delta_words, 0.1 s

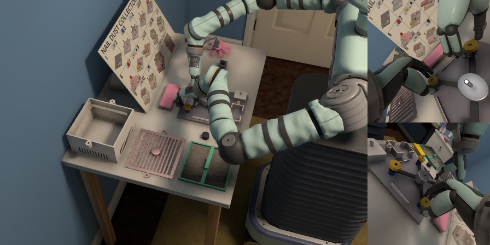R 52 1121 1073, 1 100 1, -14 1 -99, 29, tips 13 19 104, 21 60 105, 5 61 105. L 20 1121 966, 1 100 0, 97 -1 -26, 29, tips 13 -19 104, 20 -60 106, 5 -60 105. Base. Camera 1166, 1 78 62, 100 -1 0

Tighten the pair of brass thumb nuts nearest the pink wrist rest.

R near 1 ccw 12 close 9t500505500i499495500m500495500 L right 0 ccw 12 tipleft 1 close 8t499496501i500506500m500505501 B500500500
